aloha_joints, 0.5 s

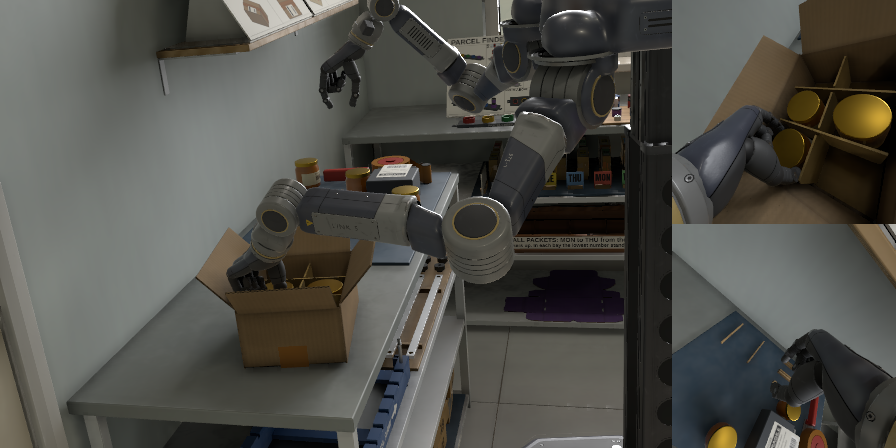R joints 64 71 -44 97 59 -100 14, 496 -381 313, 0 0 -100, 100 -5 0, 22, tips 15 21 124, 15 73 125, 6 44 74, -10 40 66, -22 39 59. L joints 48 62 -73 70 77 -63 -29, 592 222 90, -3 -2 -100, -74 68 1, 43, tips 15 -8 125, 15 -88 126, 6 -45 63, -10 -42 56, -22 -41 51. Torso joints 550. Base. Camera 297 1455 668, 12 -94 -33, -99 -9 -11
[0.835, 1.080, -1.279, 1.227, 1.335, -1.092, -0.504, 0.45, 0.015, -0.008, 0.125, 0.015, -0.088, 0.126, 0.006, -0.045, 0.063, -0.010, -0.042, 0.056, -0.022, -0.041, 0.051, 1.119, 1.247, -0.766, 1.698, 1.024, -1.749, 0.242, 0.23, 0.015, 0.021, 0.124, 0.015, 0.073, 0.125, 0.006, 0.044, 0.074, -0.010, 0.040, 0.066, -0.022, 0.039, 0.059, 0.550, 0.000, 0.000, 0.000]

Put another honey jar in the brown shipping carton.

[0.833, 1.154, -1.226, 1.276, 1.359, -1.179, -0.442, 0.50, 0.015, -0.003, 0.125, 0.015, -0.089, 0.126, 0.006, -0.043, 0.073, -0.010, -0.039, 0.063, -0.021, -0.039, 0.056, 1.119, 1.247, -0.766, 1.698, 1.024, -1.749, 0.242, 0.23, 0.015, 0.021, 0.124, 0.015, 0.074, 0.125, 0.006, 0.044, 0.074, -0.010, 0.040, 0.066, -0.021, 0.039, 0.059, 0.549, 0.000, 0.000, 0.000]
